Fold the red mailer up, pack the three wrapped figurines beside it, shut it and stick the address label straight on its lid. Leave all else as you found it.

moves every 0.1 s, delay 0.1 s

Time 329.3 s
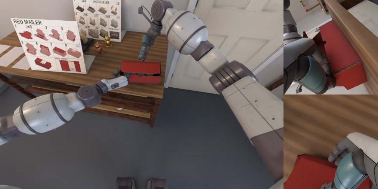C557 R502616396459564435506573568063t521517653i530600655m506600654e589585321 L474620375507509599400503506000t520456653i528436654m505434654e352596259

R500506496 L500500497t500500499i500499500m500499500
R500505497 L499499491t501501500i500498500m500498500
R499503497 L499499483t501506500i500492500m500493500
L498498475t502511500i501484501m500489500
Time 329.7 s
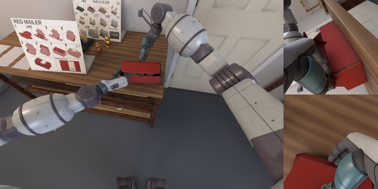C557 R502618394459564435506573568063t521516653i530600655m506600654e589586320 L474620372507509599400503506004t520457653i527434654m505432654e351596256

L498497469t501512500i501485500m500487500
L500495468i502489500m500490500
L503491471499500500500t500503501
L510482478496501501500t500499501
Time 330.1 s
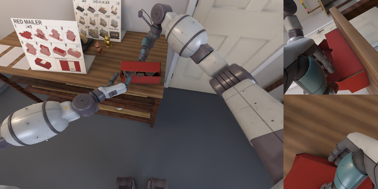C557 R502618394459564435506573568063t521516653i530600655m506600654e590586320 L474618359507509599400503506030t521469653i529418654m505418654e347592250

L517475485493501502500
Rt500501500 L524469493491501502500t500498500e501480534
L528467498491502502500m501499501e509490536
Rt500501500 L531470503492503502500e515497539
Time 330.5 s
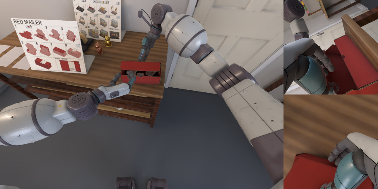C557 R502618394459564435506573568063t522516653i530600655m506600654e589586320 L482607354508519598400501507030t521468654i530417655m505417654e347585263

Rt500502500 L532477509493502501500
L527485512496501501500
L520493512
Rt499503500 L511498508
